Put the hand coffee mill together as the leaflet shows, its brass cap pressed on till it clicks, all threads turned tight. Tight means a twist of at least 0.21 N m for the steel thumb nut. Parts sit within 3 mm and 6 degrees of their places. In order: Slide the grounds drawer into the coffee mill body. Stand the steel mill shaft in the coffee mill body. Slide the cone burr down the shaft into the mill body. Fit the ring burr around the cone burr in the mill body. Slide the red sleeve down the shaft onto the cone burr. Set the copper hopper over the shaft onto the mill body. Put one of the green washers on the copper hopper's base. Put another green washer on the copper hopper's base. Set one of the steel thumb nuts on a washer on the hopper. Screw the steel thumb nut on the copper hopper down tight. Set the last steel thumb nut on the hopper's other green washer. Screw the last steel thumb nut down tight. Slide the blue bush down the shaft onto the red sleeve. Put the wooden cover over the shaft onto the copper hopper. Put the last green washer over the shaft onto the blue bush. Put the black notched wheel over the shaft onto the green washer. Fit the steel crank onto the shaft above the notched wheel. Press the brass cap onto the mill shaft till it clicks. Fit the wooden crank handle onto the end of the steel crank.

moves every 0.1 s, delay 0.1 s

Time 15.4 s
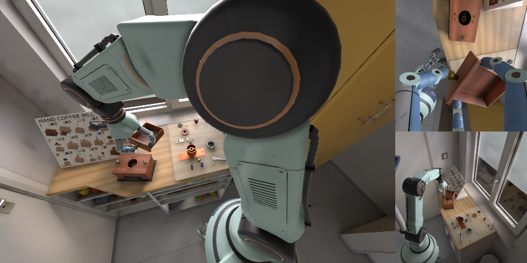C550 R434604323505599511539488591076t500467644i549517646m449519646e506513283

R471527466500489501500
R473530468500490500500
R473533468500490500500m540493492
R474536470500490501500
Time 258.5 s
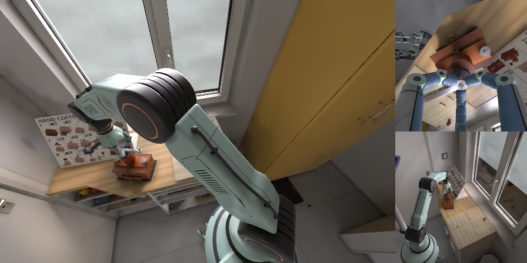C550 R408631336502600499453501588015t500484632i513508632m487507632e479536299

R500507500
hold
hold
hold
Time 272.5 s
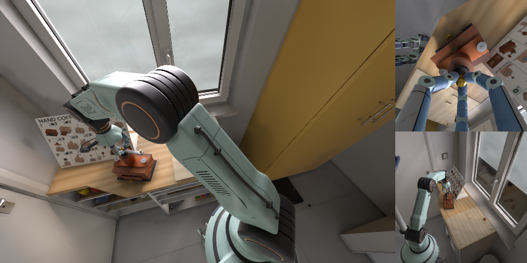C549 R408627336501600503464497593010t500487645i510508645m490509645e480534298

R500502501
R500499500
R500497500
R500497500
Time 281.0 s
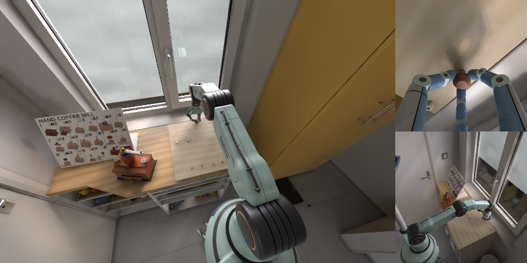C550 R493672429500600500456500590026t500480646i519511646m481511646e515577351

R493481490
R486474479
R480472468
R476472463
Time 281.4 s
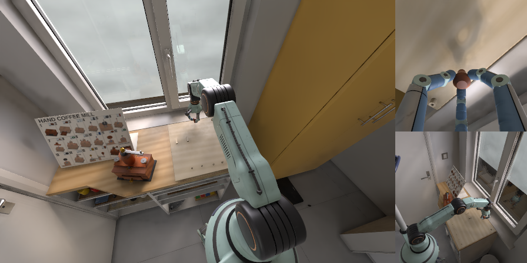C550 R489664423500600500456500590026t500480646i519511646m481511646e512562345

R475473461
R475474461
R474475461
R474476461
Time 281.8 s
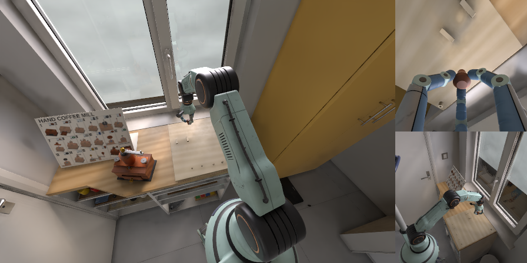C550 R478652406500600501456499590026t500480646i519511646m481511646e508545334

R474476460
R474476460
R473477459
R473478460
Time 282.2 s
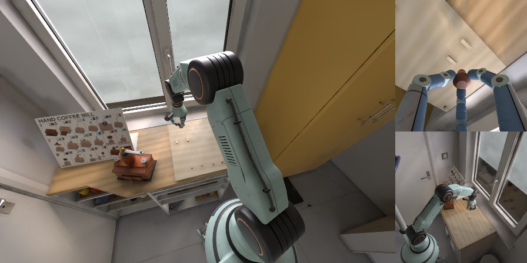C550 R466641388500600501456499590026t500480646i519511646m481511646e505534322

R473477460
R474477460
R474477460499499499500
R474478461
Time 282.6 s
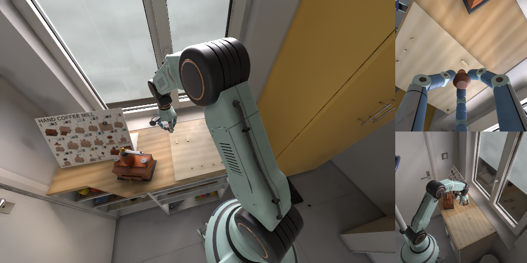C550 R455631370500600501456499590026t500480646i519511646m481511646e503526310

R473478460
R473479459
R473479459
R473479460
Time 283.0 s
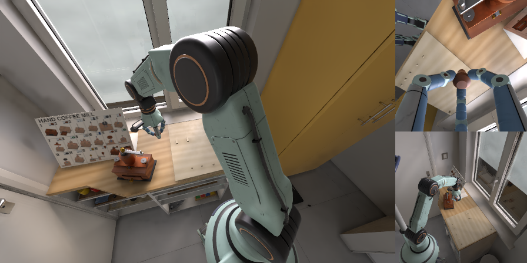C550 R443622352501600500456500590026t500480646i519511646m481511646e501521299

R474480461
R479483468
R485488477
R492494488
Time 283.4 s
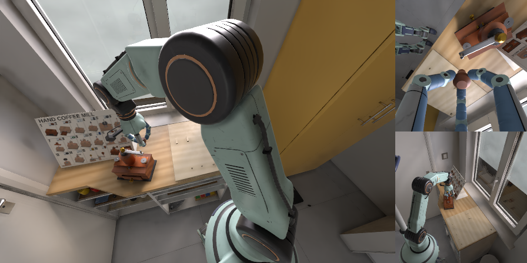C550 R433614337501600500456500590026t500480646i519511646m481511646e500519293

R498498497
hold
hold
R499505497501500503500
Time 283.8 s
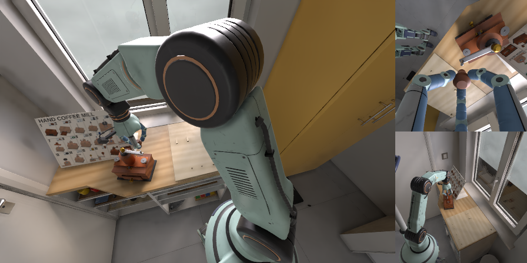C550 R431613335500600500456501590026t500480646i519511646m481511646e500519292

R498510494502500506500
R498511494502500506500
R499510495502500506500
R500508498
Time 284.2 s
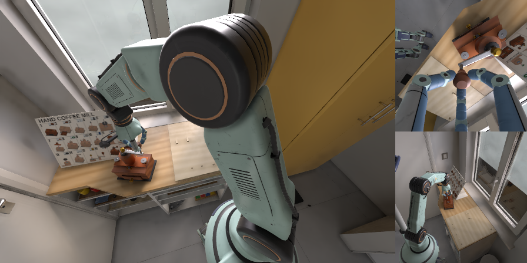C550 R430617333493600502456495590026t500480646i519511646m481511646e502517291

R502505500
R501504502
R501504502
hold
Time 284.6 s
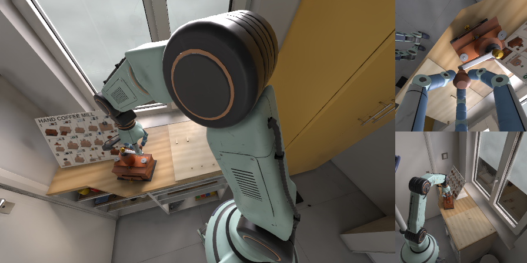C550 R431619333491600503456493590026t500480646i519511646m481511646e503517291

hold
R500503500
R499507501
R498508502
